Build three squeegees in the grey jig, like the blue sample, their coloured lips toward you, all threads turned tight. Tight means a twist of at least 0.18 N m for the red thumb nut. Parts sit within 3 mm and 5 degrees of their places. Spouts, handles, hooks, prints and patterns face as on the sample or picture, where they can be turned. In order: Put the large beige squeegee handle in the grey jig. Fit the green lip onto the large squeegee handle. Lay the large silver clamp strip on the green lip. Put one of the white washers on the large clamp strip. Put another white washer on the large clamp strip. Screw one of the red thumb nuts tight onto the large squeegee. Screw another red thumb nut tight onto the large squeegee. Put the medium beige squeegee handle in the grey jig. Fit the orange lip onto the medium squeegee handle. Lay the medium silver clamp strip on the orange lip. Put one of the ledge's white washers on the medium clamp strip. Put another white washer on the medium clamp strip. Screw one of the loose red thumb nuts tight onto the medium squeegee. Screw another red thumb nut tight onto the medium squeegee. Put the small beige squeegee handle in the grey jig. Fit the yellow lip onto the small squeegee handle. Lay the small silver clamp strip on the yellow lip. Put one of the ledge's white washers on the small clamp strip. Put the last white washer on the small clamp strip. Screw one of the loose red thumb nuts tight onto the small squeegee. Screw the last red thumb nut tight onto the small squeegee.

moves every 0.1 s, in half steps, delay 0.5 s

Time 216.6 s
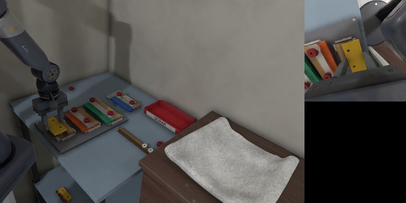C532 R420653430501600500432500427048e399518402

hold
hold
hold
hold
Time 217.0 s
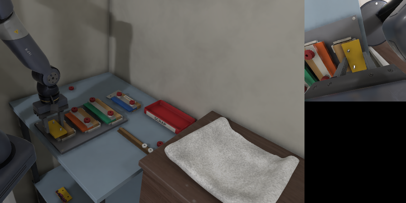C532 R420655430501600500432501427048e401519404

hold
R503500500500500500510
R503500500500500500509
R500500500
hold
R500494500
R500486500
R505476507500496500500
R513466523500488500500
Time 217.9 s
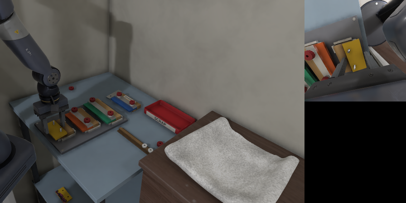C532 R421655430501600500432501427057e401519404

R525470546500474500475
R540484572500460500500
R552496592500448500500
R556500600500444500500
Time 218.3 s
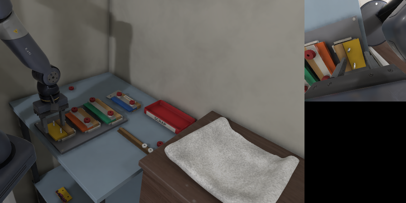C532 R420653430501600500432501426057e399518401

R556500603500442500500
R558500604502442501500
R556500603502442501500
R558500604500442500500
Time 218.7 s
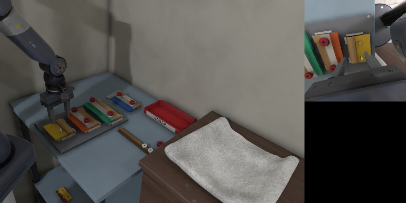C532 R427648442501600500451500413057e401519406

R555500605501442498500
R556498603503442500500
R558498604502440501500
R557500602500442500500
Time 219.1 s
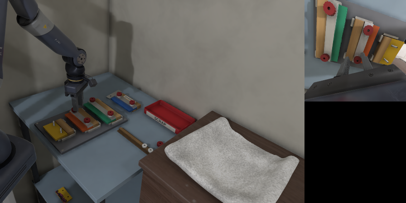C532 R439648465500600500492500400032e409527420

R554500602501444498500
R556498603503442500500
R552502592503448500500
R545510579503456500500
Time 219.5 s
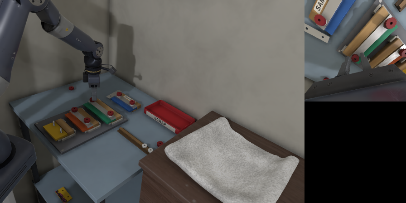C532 R451648487500600500536500407032e417538433

R529516556501468498500
R516518531501482498500
R505510509
R502502501
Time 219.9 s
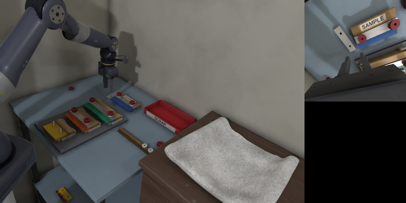C532 R463648509499600500571500430032e424555446

hold
hold
hold
hold
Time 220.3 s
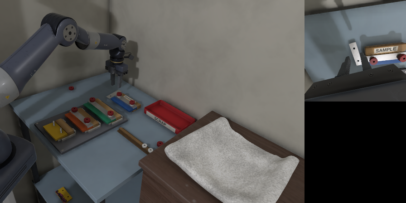C532 R469652519500600500584500446032e427565451

R500498497
hold
R500496497
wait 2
R498504499
R498508499
R498520499
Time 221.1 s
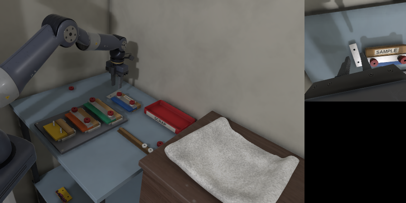C532 R469652520500600500584500445032e427565451

R500532497
R500538497
R501534498
R500522500
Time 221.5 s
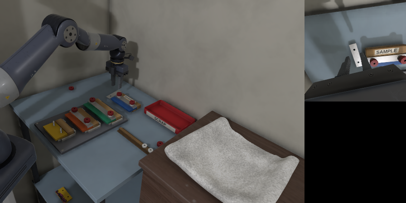C532 R469653520500600500584500445032e427566451

R498514499500498500468
hold
hold
hold
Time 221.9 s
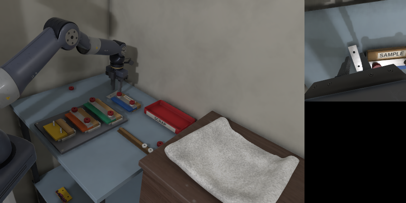C532 R469661520500600500584500445032e428569453

hold
R500490497
R498476496
R491452483500494500500
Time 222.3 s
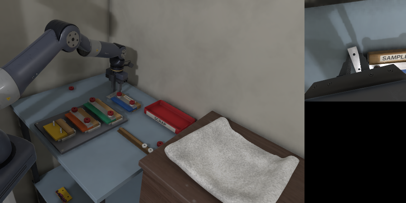C532 R469663520500600500584500446025e428570453

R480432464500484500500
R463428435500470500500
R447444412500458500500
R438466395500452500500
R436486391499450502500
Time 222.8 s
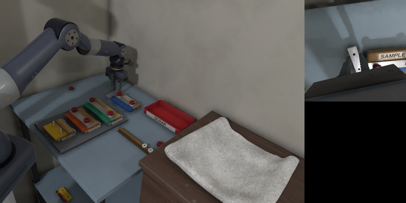C532 R468658518500600500585500448025e427566452

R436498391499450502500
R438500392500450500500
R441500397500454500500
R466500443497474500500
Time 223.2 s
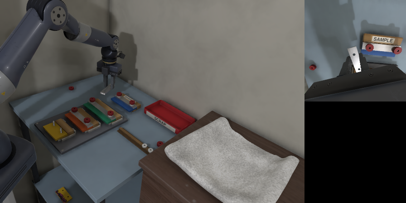C532 R458646501500600501596500474026e419544439

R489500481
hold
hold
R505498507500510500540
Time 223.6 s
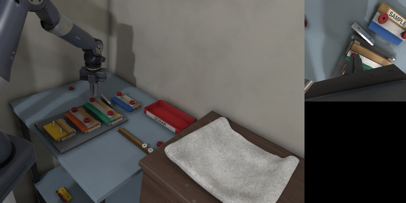C532 R445646479500600502600499510000e411530425

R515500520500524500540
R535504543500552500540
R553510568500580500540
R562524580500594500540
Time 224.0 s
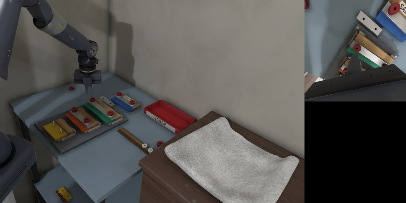C532 R443646476500600500599500514000e411529424

R562536580500594500540
R543528555503568500540
R523514529503538500540
R508500509501514498540
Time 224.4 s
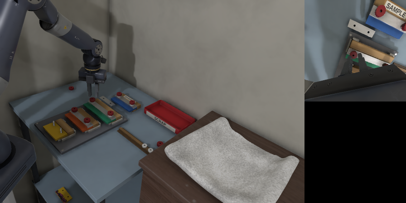C532 R450647485500600500597500477029e415535430

R502500501500504500540
R500498500500500500536
hold
R498498499
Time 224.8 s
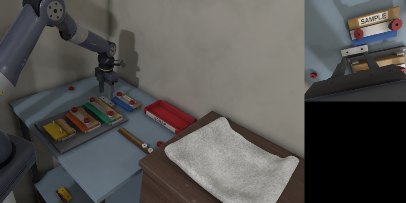C532 R460652498500600500574501432065e422546439

hold
hold
R500502497
R498508499
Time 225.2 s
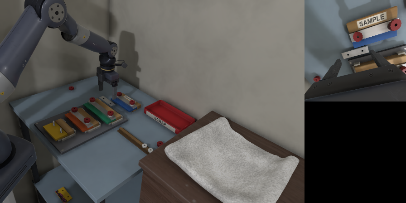C532 R460652498500600500572500431101e422546440

R497520498
R497530498
R498538499
R500534500503500500500
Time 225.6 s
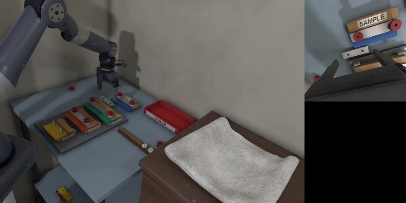C532 R460653498500600500573500431110e422546440

R501524498
R500512497500500500460
R500504497500500500460
R498500499500500500460
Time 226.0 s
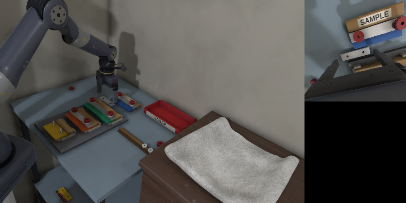C532 R460659498500600500573500431110e423549442

R500498497500500500490
R498496499500500500490
R498490499500500500490
R500480497
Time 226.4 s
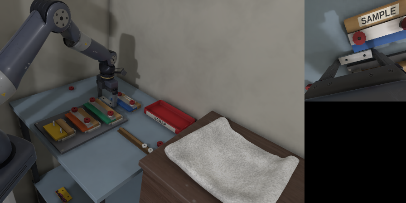C532 R460663498500600501573501431100e424551443

R496456492
R489436478
R472430452
R459442426
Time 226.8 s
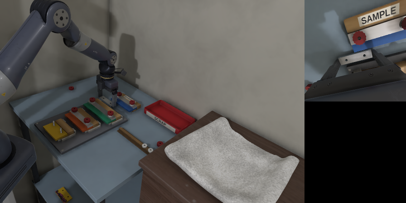C532 R460662498500600501573501431099e424550443

R448464411
R443484398
R441496397
R439498393
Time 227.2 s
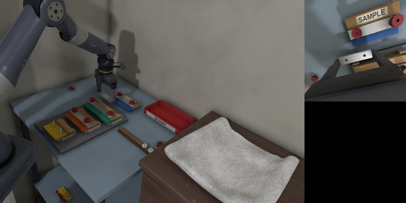C532 R457651493500600501573501431099e420541436

R439498393
R441500394
R441500397
R442502400
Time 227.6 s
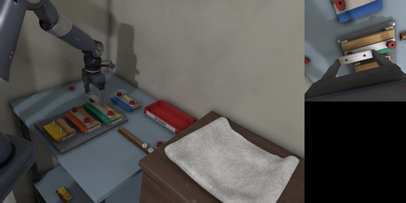C532 R445646473500600501573501431099e411528422

R445508405500498500500
R454512417
R470508445
R486502473
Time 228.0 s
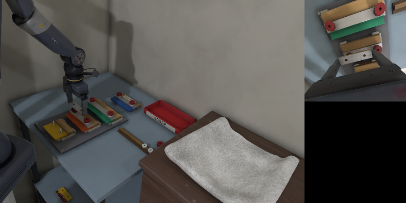C532 R433646451500600501573501431099e403520408

R495500491
hold
hold
hold
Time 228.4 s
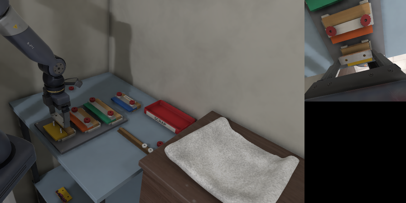C532 R423648433500600502573501432099e397517398

hold
hold
R502500501
hold
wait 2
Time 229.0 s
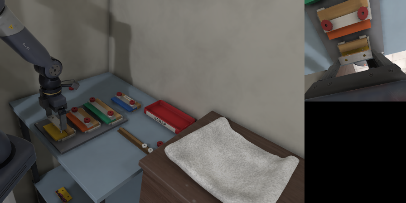C532 R422648432500600501573501432099e396516398

R501504498
R501510498499500502500
R500516500
R500520500
R500522500
R500524497
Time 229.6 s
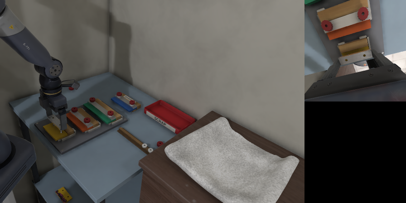C532 R422648432500600501573501432099e397517398

R501518498
R500510500
R500504500
hold
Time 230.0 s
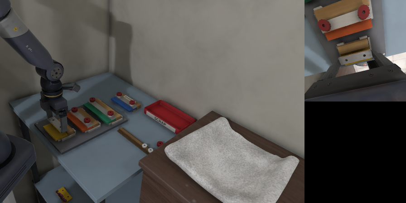C532 R422652432499600500573501432099e400518403

hold
R500500500500500500510
R500500500500500500509
hold
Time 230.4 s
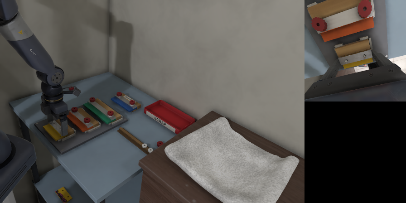C532 R422656432500600500573500432099e402519406

hold
R500494500
R501484498
R512472497500506500500
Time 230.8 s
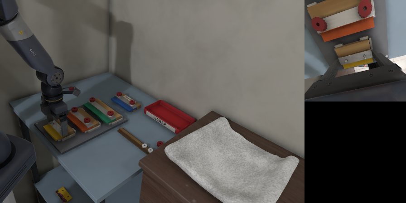C532 R422656432500600500573500432109e402519406

R532464495500518500500
R563470491500532500460
R596484489500548500460
R615496487500560500460
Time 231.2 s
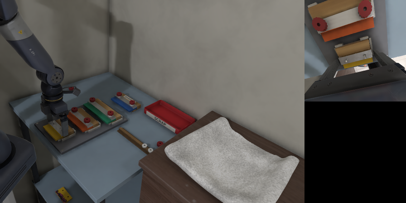C532 R422654432500600500573500432108e401519404

R625500484498566499460
R626500483498566499460
R625500484498564499460
R625500484498564499463
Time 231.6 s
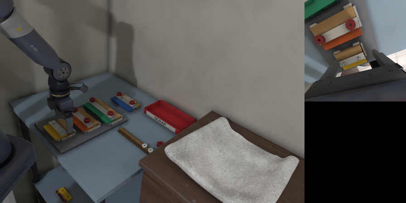C532 R435648430500600501556501417096e403518400

R628500484498566499500
R628500484500566497500
R625502484501566498500
R619510485501564498500
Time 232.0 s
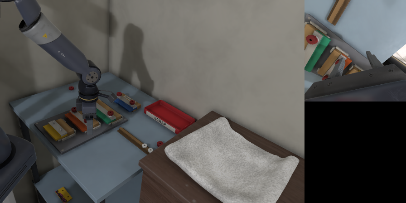C532 R462648427499600501510501401060e418523401

R610522487498556499500
R587524490498544499500
R553514494501528498500
R522504497501514498500
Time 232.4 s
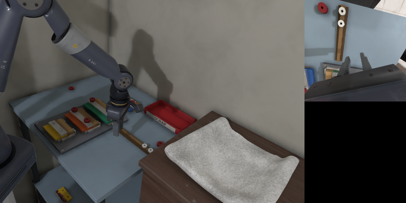C532 R490648423500600501461501408032e433531401

hold
hold
hold
R498498499
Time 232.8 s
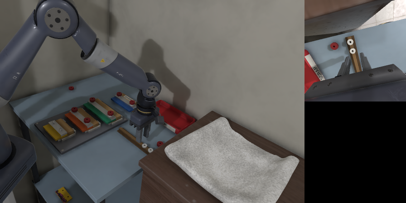C532 R508652421500600501433500426032e445541401

hold
R497498500
R497498500
hold
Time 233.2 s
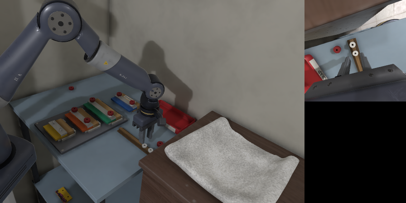C532 R509652421500600501432501427032e446541401

R498498499
hold
R498500499
R498506499
R497512500
R497526500
R500536500
R500532500
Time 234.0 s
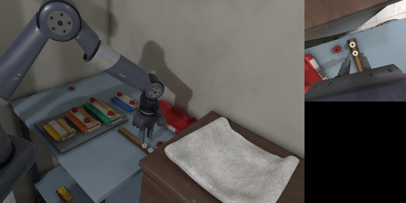C532 R509652420500600501432501427032e446541401

R500518500498500499468
hold
R497502500
hold
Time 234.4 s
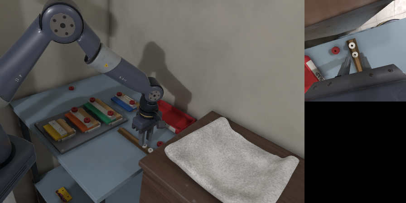C532 R509658421500600501432501427032e448544401

hold
hold
R498498499
R498490499
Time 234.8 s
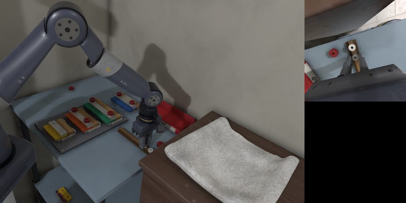C532 R509660421501600500432500427019e449545402

R496480499
R482456501
R462438503
R429442505
R400456507
R384476508
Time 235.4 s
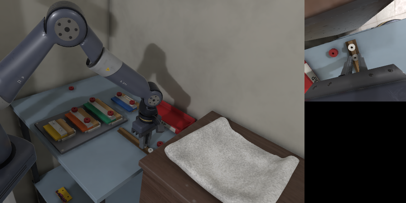C532 R509659420500600500432500427019e448544402

R379492508
R379500508
R377500510
R377498510
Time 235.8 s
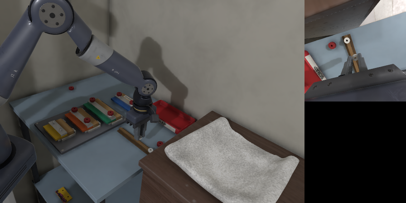C532 R498648421501600500432501427019e435532400

R379500508
R379500508
R380502509
R389508508
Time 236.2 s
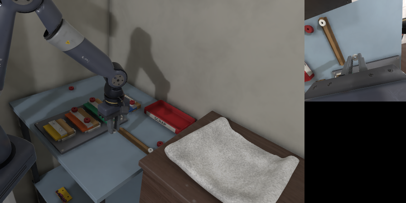C532 R472646423501600500432501427019e419523399

R403512507
R435508505
R466504504
R488502503
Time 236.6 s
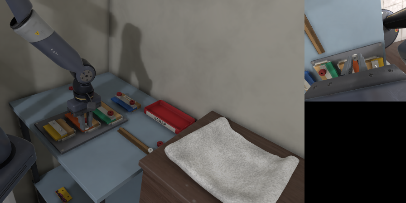C532 R446646426501600500432501427019e404518397

R497500500
hold
hold
hold
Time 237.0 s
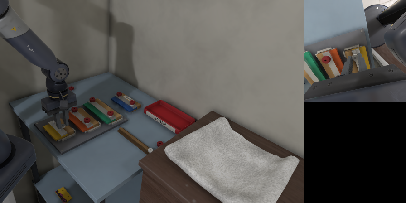C532 R428648427501600500432501427019e398516396

hold
R502500501
hold
R502500501
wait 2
R501504498
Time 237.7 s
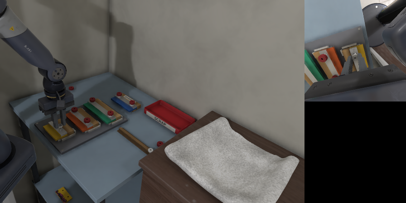C532 R427648427500600500432500427019e398517397

R501508498
R501512498
R498516499
R498518499
R500518500
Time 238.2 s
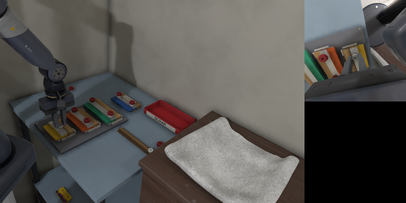C532 R427649427500600500432500427019e399517397

R502514501
R500508500
R501504498
hold
